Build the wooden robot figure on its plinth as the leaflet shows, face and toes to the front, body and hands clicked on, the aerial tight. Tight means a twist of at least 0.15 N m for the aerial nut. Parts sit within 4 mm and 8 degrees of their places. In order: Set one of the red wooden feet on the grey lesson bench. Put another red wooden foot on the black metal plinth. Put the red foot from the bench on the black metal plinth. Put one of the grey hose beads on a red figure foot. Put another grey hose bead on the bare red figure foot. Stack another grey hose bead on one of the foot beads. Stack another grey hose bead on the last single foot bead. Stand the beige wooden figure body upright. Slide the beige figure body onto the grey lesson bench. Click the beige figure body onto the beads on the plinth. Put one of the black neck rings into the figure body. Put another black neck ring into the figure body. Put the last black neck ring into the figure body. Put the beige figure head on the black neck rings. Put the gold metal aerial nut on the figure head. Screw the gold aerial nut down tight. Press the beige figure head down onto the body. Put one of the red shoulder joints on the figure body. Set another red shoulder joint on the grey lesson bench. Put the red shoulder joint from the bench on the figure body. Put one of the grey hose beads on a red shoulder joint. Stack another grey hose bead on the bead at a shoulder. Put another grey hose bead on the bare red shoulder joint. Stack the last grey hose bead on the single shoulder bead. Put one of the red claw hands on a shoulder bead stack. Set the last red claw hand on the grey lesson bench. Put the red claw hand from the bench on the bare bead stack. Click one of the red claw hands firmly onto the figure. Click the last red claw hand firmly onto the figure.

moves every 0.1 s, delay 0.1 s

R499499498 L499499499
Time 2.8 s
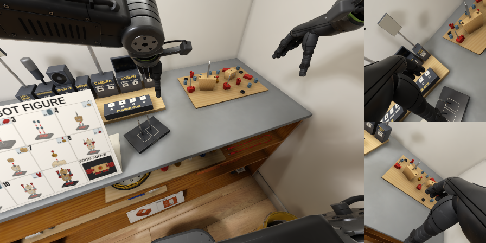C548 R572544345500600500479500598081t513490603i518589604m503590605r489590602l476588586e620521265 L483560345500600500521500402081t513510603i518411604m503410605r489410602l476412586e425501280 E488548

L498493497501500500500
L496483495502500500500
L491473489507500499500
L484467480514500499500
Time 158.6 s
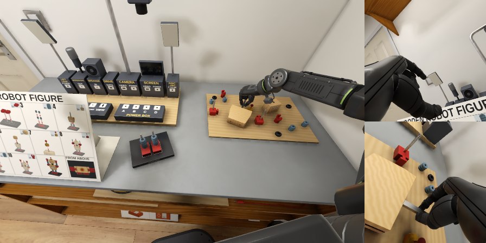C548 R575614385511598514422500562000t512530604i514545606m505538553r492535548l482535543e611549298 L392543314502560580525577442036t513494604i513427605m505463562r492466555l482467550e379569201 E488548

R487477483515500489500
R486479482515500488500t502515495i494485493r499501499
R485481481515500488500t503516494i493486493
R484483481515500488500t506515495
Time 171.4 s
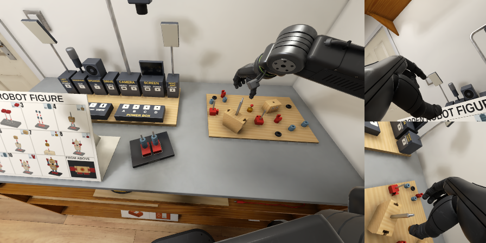C548 R555572354524596511461500592052t513508605i518573605m503573605r489573602l477574592e617542289 L392543314502560580525577442036t513494604i513427605m505463562r492466555l482467550e379569201 E488548

R513503502496521511500
R512506501497521511500
R510508501498521512500
R509510500499521512500
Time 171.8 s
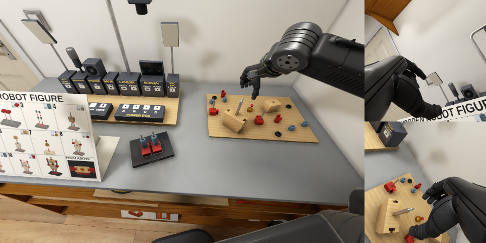C548 R559574355513599502484500599053t513507605i518573605m503572605r489573602l477574592e618543288 L392543314502560580525577442036t513494604i513427605m505463562r492466555l482467550e379569201 E488548

R508511500500521512500
R507511500500521512500
R506511500501521512500
R506512499502521512500
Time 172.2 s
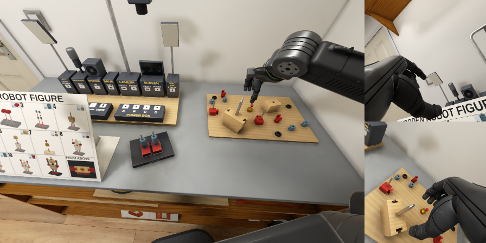C548 R561577355499600500508500600053t513507605i518573605m503572605r489573602l477574592e619545286 L392543314502560580525577442036t513494604i513427605m505463562r492466555l482467550e379569201 E488548

R505512499503521512500
R504512498503520511500
R503512498504520511500
R503512498504521511500
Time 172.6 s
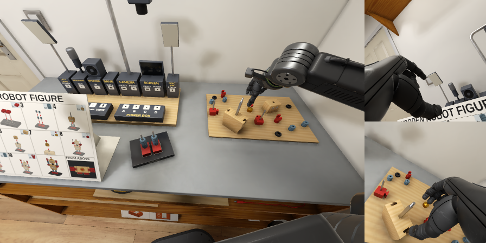C548 R562582355486599505531500595053t513507605i518573605m503572605r489573602l477574592e620546284 L392543314502560580525577442036t513494604i513427605m505463562r492466555l482467550e379569201 E488548

R504513498505521511500
R503513498506521511500
R503513498507521510500
R502513498507521510500
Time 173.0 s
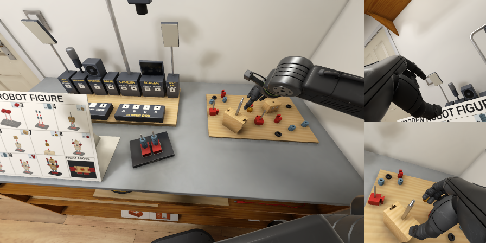C548 R562586355476596515553500585053t513507605i518573605m503572605r489573602l477574592e621548282 L392543314502560580525577442036t513494604i513427605m505463562r492466555l482467550e379569201 E488548

R502513498507520509500e499500501
R501515498507518508500e498496503 Le500498499
R501520498505513505500e499497503
R501525498e498501504
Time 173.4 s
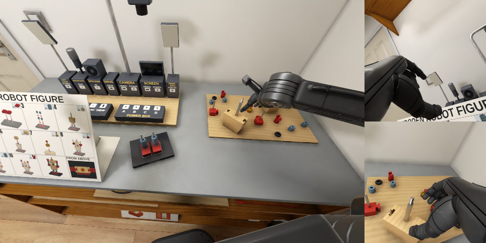C548 R563591355471591529571500571053t513507605i518573605m503572605r489573602l477574592e621549282 L392543314502560580525577442036t513494604i513427605m505463562r492466555l482467550e379569201 E488548

R501520498e499502502
hold
hold
hold
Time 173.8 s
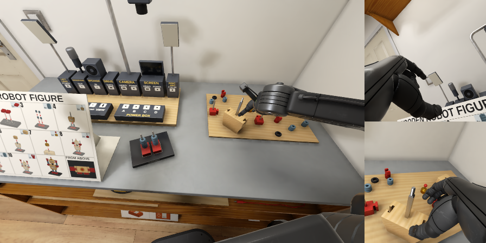C548 R563596355472591531574500568053t513507605i518573605m503572605r489573602l477574592e621549283 L392543314502560580525577442036t513494604i513427605m505463562r492466555l482467550e379569201 E488548

hold
R497507503
R494514507
R491521510
R490523511
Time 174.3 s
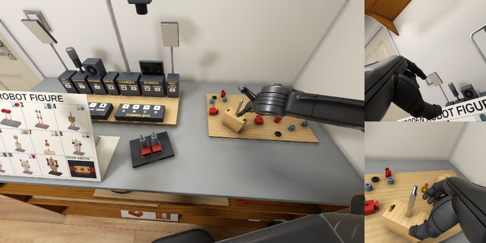C548 R562598356472591531574500568053t513507605i518573605m503572605r489573602l477574592e620549285 L392543314502560580525577442036t513494604i513427605m505463562r492466555l482467550e379569201 E488548

R492522508
R495519505
R498517502
R500515500
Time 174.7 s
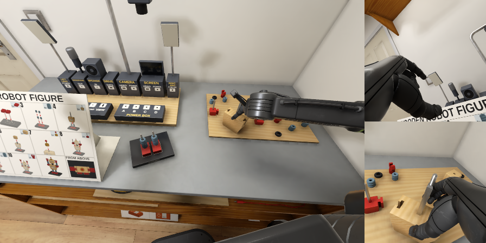C548 R559606359472591531574500568053t513507605i518573605m503572605r489573602l477574592e617550290 L392543314502560580526577442036t513494604i513427605m505463562r492466555l482467550e379569201 E488548

R501511499
hold
hold
hold
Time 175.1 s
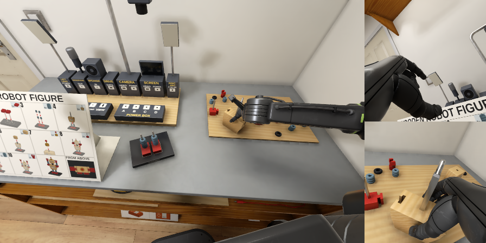C548 R559610360472591531574500568053t513507605i518573605m503572605r489573602l477574592e616551291 L392543314502560580525577442036t513494604i513427605m505463562r492466555l482467550e379569201 E488548

hold
Rt500504500i500495500m500495500r500495500l500496500
hold
Ri500495500m500495500r500495500l500496500
Rt500504500i500495500m500495500r500495500l500497500
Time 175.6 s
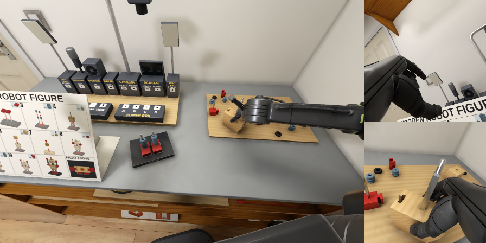C548 R559610360472591531574500568045t513510605i518568605m504567605r489568602l477570592e616551291 L392543314502560580525577442036t513494604i513427605m505463562r492466555l482467550e379569201 E488548

Rt500504500i500495500m500495500r500495500l500496500
Rt500504500i500495500m499500500r500495500
Rt500508499m500499499r500497500l500494500
Rt502526494i499489498m500494498
Rt504540485i499480494m501489497r500495499
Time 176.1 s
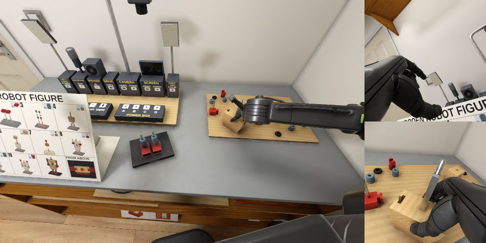C548 R559610360472591531574500568041t513511605i518565606m503566605r489564602l477565592e616551291 L392543314502560580525577442036t513494604i513427605m505463562r492466555l482467550e379569201 E488548

Rt504542483i499477493m500488497r500494499l500499500
R499496498t504543482i500475493m500486497r501493499l501498500
R498491497500498500500t503542482i500474492
R496489496500494501500
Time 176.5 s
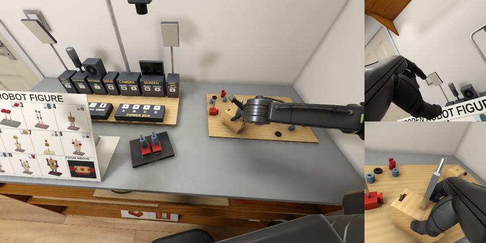C548 R559610360472591531574500568037t514514605i517565605m503564605r489564602l477563592e616551291 L392543314502560580525577442036t513494604i513427605m505463562r492466555l482467550e379569201 E488548

R494491494500488500500t502542481
R492494492500483500500
R491497490501479500500
R490498490501477501500
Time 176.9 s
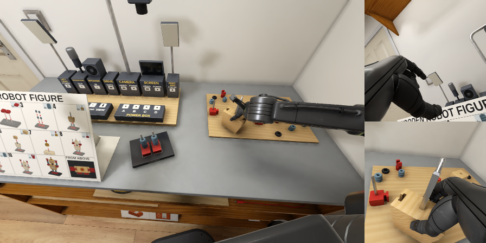C548 R557607358469591527566500575037t515514605i518565605m503564605r490564602l477563592e618550288 L392543314502560580525577442036t513494604i513427605m505463562r492466555l482467550e379569201 E488548

R489499489500475501500
R489500490500475500500t501542482m501486496
R489500490500475500500
R489500490500476500500
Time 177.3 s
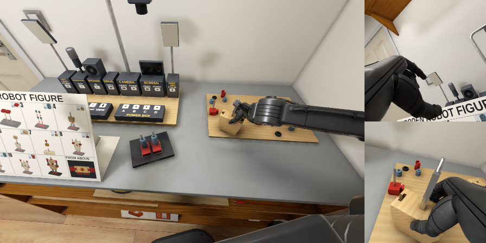C548 R553607355462591518543500590037t515514605i518565605m503564605r490564602l477563592e621551283 L392543314502560580525577442036t513494604i513427605m505463562r492466555l482467550e379569201 E488548

R489499490500476501500
R489499490500476501500
R489499490500475501500
R488499490500475500500
